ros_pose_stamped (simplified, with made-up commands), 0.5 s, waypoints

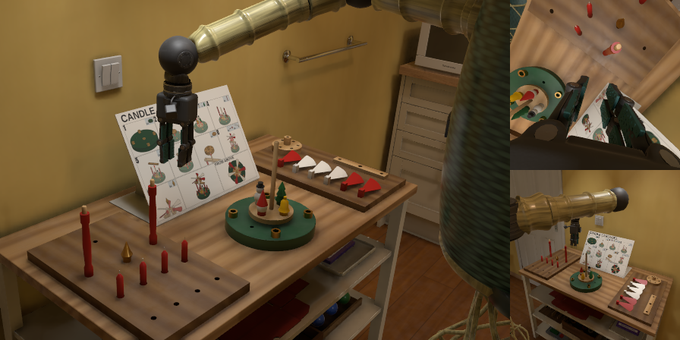R 794 -163 222, 0 5 -100, 100 7 0, 33. Base. Camera 143 893 752, 36 -84 -41, -91 -41 6
pose: {position: {x: 0.7935, y: -0.1634, z: 0.2220}, orientation: {x: -0.683, y: -0.730, z: -0.016, w: 0.017}}
gripper: {position: 0.0328}
base: {forward: 0.0000, left: 0.0000, turn_left: 0.000}

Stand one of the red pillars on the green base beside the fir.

pose: {position: {x: 0.8030, y: -0.0798, z: 0.2190}, orientation: {x: -0.662, y: -0.750, z: -0.002, w: 0.001}}
base: {forward: 0.0001, left: 0.0000, turn_left: 0.000}
